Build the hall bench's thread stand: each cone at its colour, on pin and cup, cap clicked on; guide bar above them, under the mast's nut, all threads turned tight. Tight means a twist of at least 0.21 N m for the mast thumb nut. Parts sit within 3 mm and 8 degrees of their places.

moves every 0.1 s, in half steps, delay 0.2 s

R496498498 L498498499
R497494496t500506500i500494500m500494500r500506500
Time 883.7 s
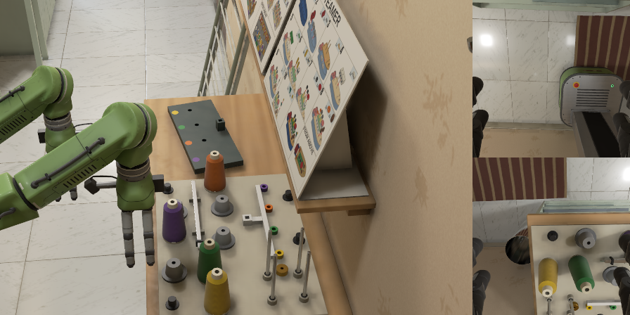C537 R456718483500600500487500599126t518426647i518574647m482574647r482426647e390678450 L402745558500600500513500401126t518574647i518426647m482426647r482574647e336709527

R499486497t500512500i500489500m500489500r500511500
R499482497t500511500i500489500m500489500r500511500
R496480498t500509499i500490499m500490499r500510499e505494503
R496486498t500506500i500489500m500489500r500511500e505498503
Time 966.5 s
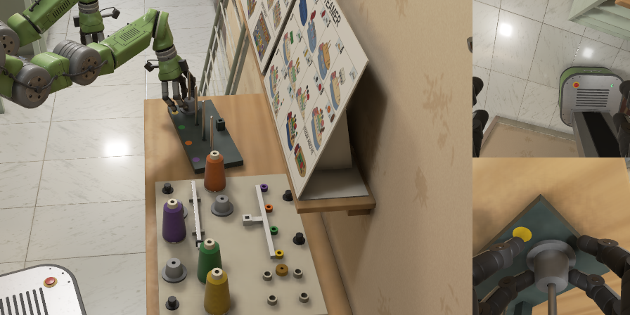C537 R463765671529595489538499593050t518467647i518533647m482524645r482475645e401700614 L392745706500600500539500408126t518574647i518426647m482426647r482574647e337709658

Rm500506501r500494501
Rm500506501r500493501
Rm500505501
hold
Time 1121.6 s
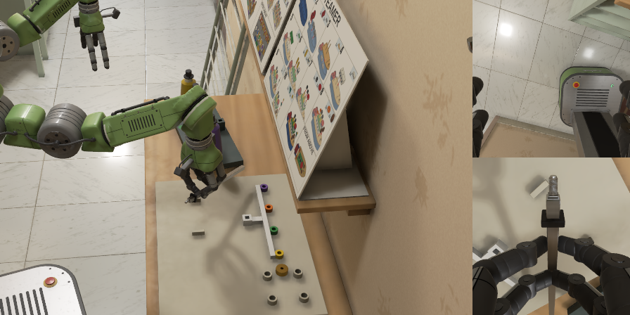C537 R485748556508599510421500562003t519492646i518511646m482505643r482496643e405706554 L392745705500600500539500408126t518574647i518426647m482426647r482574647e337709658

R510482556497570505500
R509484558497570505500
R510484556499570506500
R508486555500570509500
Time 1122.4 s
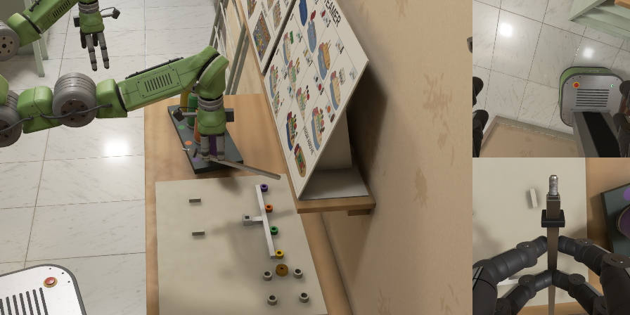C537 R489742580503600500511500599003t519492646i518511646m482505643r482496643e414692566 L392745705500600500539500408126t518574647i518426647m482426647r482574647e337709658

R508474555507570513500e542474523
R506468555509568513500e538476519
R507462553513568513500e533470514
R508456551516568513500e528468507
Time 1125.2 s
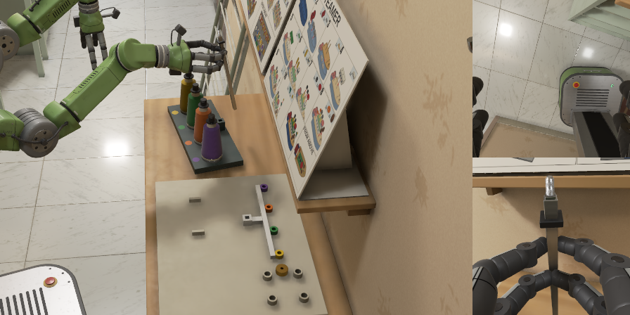C537 R490714646593516532533500405003t518492646i518511646m482505643r482496643e379727573 L392745706500600500539500408126t518574647i518426647m482426647r482574647e337709658

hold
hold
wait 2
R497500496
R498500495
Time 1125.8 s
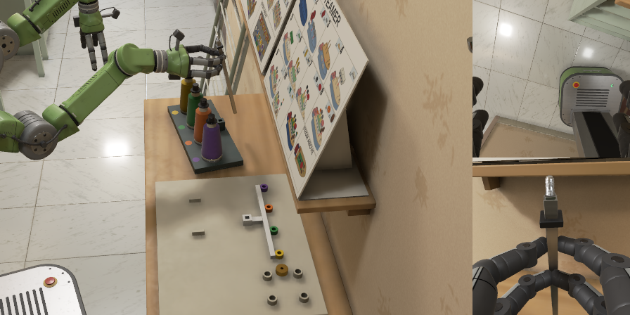C537 R490716646594516531532500405003t518492646i518511646m482505643r482496643e379727573 L392745706500600500539500408126t518574647i518426647m482426647r482574647e337709658

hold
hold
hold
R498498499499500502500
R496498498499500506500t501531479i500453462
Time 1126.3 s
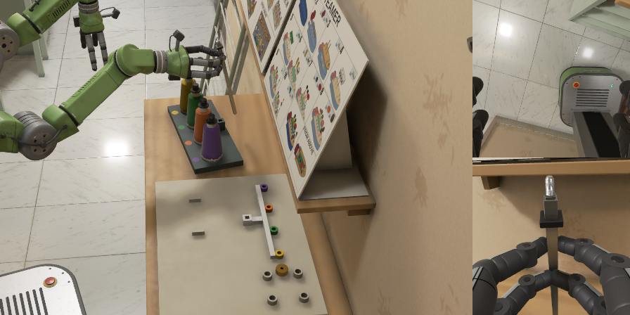C537 R490716645594516531532500405003t518492646i518511646m482505643r482496643e379727573 L392745706500600500539500408126t518574647i518426647m482426647r482574647e337709658

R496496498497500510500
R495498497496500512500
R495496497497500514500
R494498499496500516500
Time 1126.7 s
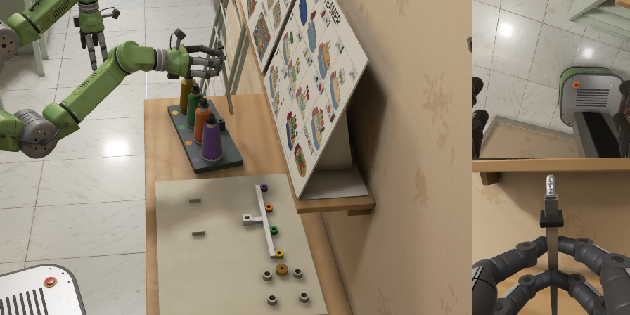C537 R489716646593522531532500405003t519492646i518511646m482505643r482496643e380725574 L392745706500600500539500408126t518574647i518426647m482426647r482574647e337709658

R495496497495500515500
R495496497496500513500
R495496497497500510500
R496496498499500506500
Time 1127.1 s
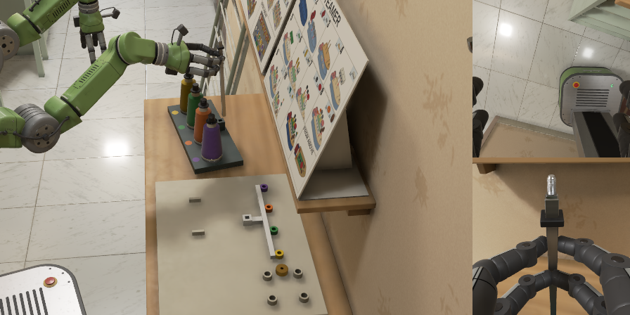C537 R488716645590533530531501405003t519492646i518511646m482505643r482496643e381722575 L392745706500600500539500408126t518574647i518426647m482426647r482574647e337709658

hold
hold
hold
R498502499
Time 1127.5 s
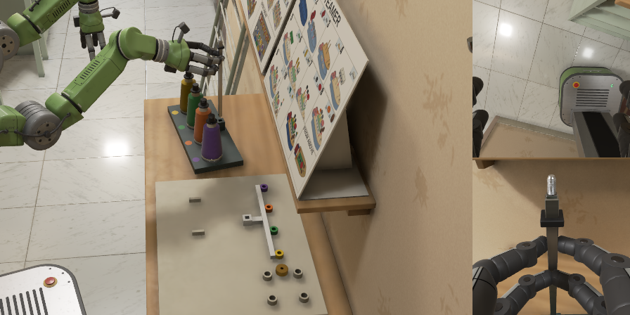C537 R488716645589535530531501405003t519492646i518511646m482505643r482496643e382722576 L392745706500600500539500408126t518574647i518426647m482426647r482574647e337709658

R499506497497500501500
R497508496496500500500
R497506496
R496508498
R498510499
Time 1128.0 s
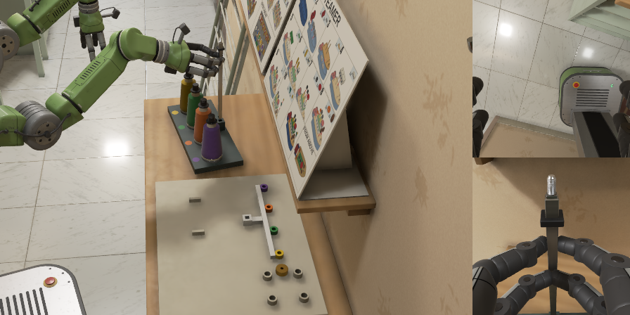C537 R488718645589536529531499405003t519492646i518511646m482505643r482496643e381722576 L392745706500600500539500408126t518574647i518426647m482426647r482574647e337709658

R498512499
R499514497
hold
hold
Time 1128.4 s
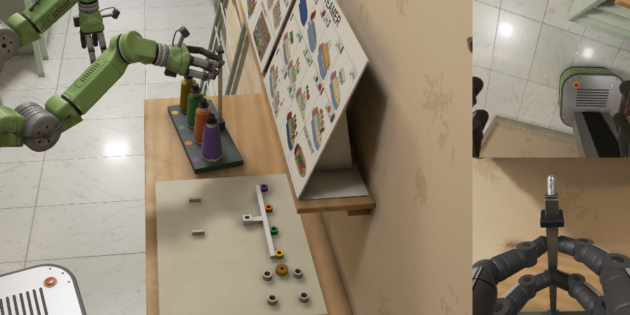C537 R488720645589536529531499405003t519492646i518511646m482505643r482496643e381723575 L392745706500600500539500408126t518574647i518426647m482426647r482574647e337709658

R496498498
hold
R498500499
R499512497
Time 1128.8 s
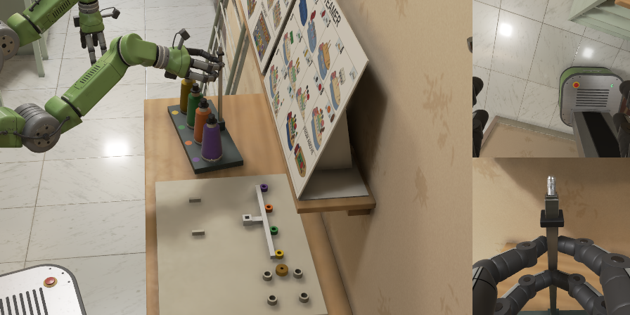C537 R488721645589536529531499405003t519492646i518511646m482505643r482496643e381723575 L392745706500600500539500408126t518574647i518426647m482426647r482574647e337709658

R497522496
R497526496
R498518499t499524486i500461473m500470479r500530479
R498510499t500509496i500485493m500488494r500512494
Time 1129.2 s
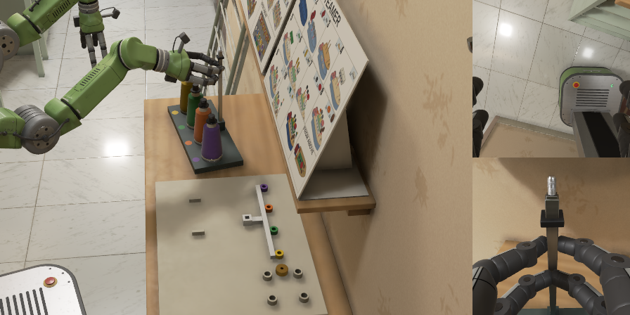C537 R488725645589536529531499405003t519492646i518511646m482505643r482496643e380724574 L392745706500600500539500408126t518574647i518426647m482426647r482574647e337709658

R496502498t500499500i500500501m500500501r500500501
Ri500501500m500501500r500499500
Rt500499500i500501500m500501500r500499500
Rt500499499i500502499m500501499r500499499
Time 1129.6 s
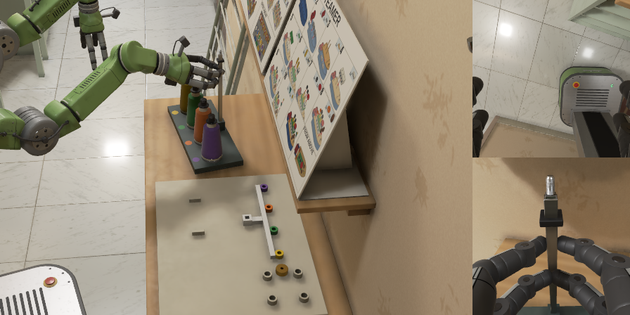C537 R488726645589536529531499405007t519490646i518513647m482507645r482494645e380725574 L392745706500600500539500408126t518574647i518426647m482426647r482574647e337709658

Rt500494499i500505499m500505500r500495500
Rt500489500i500509499m500510501r500489501
Rt500491501i500507500m500511502r500488502
Rm500509502
